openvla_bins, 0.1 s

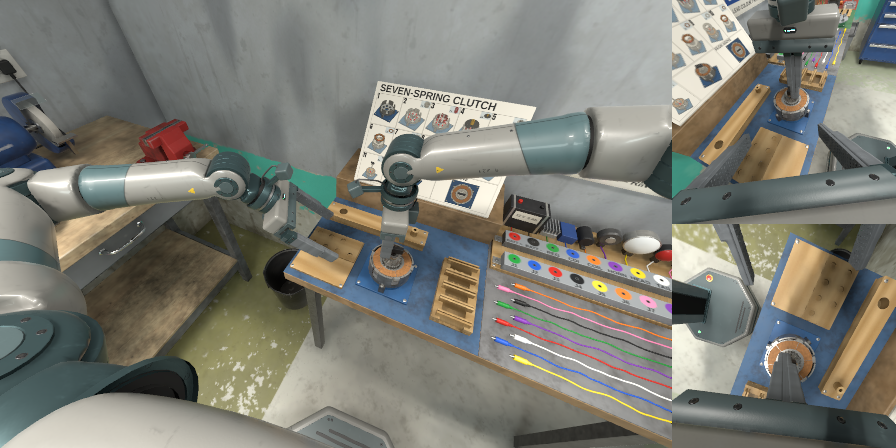R 121 68 637, 1 69 73, 19 -72 67, 0. L -16 24 631, 70 44 56, 9 73 -68, 123. Base. Camera 634, 0 -68 -74

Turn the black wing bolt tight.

128 128 128 128 128 128 0 128 128 128 128 128 128 245 128 128 128
